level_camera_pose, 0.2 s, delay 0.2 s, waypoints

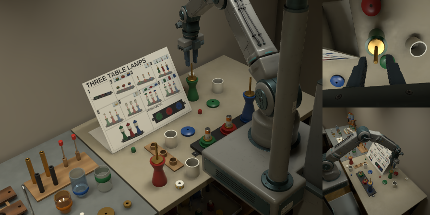R 63 928 1655, -1 100 -1, 79 1 61, 32. Base. Camera 1899, -4 57 82, 100 7 0
R516732664499600499579501561032 B500500500

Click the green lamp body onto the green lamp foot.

R516747664499600499579501561032
